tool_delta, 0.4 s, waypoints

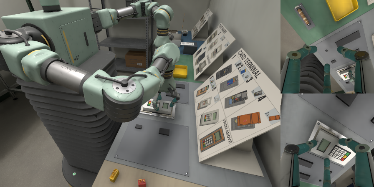R 95 443 515, 0 100 0, -97 0 26, 68, tips 0 -39 146, 39 20 146, -38 20 146. L 113 352 789, 0 100 0, 97 0 -25, 62, tips 0 39 147, 34 -19 147, -34 -20 147. Base. Camera 486, -2 60 80, 100 3 0

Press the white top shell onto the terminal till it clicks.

R500501497500500500485t500505499i488495498m511495498 L500500500500500500501t500500500i500500500m499500500 B500500500
